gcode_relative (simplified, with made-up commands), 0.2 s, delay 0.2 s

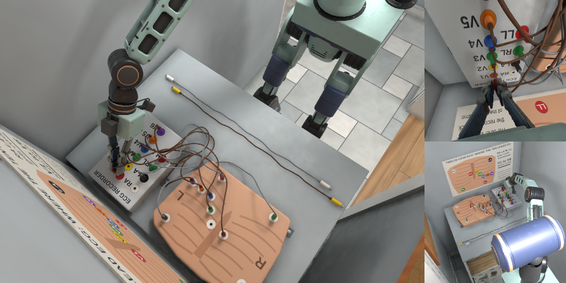R 787 -212 92, 58 9 -81, -15 99 0, 10. Base. Camera 800 171 828, -28 -28 -92, -61 79 -5

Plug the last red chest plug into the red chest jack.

G91 G1 X-0.2 Y-0.9 Z-4.6 A0.0 B0.0 C0.0 S0.4
